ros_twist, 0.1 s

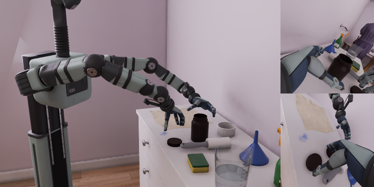R 559 152 945, 1 -1 -100, 25 97 0, 81, tips 12 -9 104, 18 86 105, 3 88 105, -10 88 102. L 632 320 974, 17 -94 -30, -98 -18 0, 81, tips 13 22 97, 18 -100 98, 3 -101 99, -11 -101 95. Camera 1073 -959 1476, -50 81 -29, 85 52 -2

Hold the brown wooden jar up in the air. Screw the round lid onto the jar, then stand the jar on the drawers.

right_twist: {linear: {x: 0.000, y: -0.006, z: 0.003}, angular: {x: 0.00, y: 0.00, z: 0.00}}
right_gripper: {position: 0.081}
right_thumb: {thumb_x: 0.000, thumb_y: 0.000, thumb_z: 0.000}
right_index: {index_x: 0.000, index_y: 0.000, index_z: 0.000}
right_middle: {middle_x: 0.000, middle_y: 0.000, middle_z: 0.000}
right_ring: {ring_x: 0.000, ring_y: 0.000, ring_z: 0.000}
left_twist: {linear: {x: 0.000, y: 0.000, z: 0.000}, angular: {x: 0.00, y: 0.00, z: 0.00}}
left_gripper: {position: 0.081}
left_thumb: {thumb_x: 0.000, thumb_y: 0.000, thumb_z: 0.000}
left_index: {index_x: 0.000, index_y: 0.000, index_z: 0.000}
left_middle: {middle_x: 0.000, middle_y: 0.000, middle_z: 0.000}
left_ring: {ring_x: 0.000, ring_y: 0.000, ring_z: 0.000}
